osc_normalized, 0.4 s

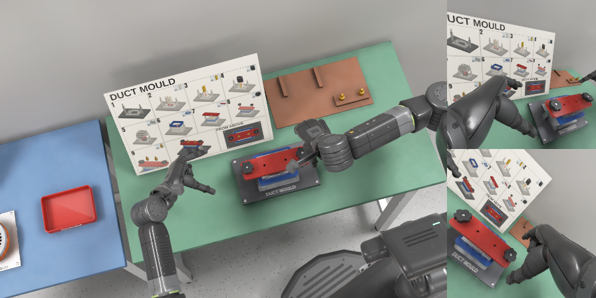R 429 -89 153, 1 3 -100, 98 -20 1, 63, tips 15 -8 124, 15 96 127, 6 44 75, -10 40 66, -21 39 59. L 531 165 141, -26 -70 -67, -94 34 0, 96, tips 15 11 123, 24 -102 125, 6 -105 125, -10 -40 66, -21 -39 59. Base. Camera 27 275 1641, 33 -12 -94, -56 -82 -10

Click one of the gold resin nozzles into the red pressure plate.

[0.117, -0.585, -0.171, 0.394, -0.117, -0.046, 0.23, 0.002, 0.093, 0.002, 0.000, -0.078, 0.004, 0.000, 0.000, 0.000, 0.000, 0.000, 0.000, 0.000, 0.000, 0.000, -0.002, -0.008, 0.002, 0.000, 0.000, 0.000, -0.99, 0.000, 0.000, 0.000, 0.000, 0.000, 0.000, 0.000, 0.000, 0.000, 0.000, 0.000, 0.000, 0.000, 0.000, 0.000, 0.000, 0.000, 0.000]
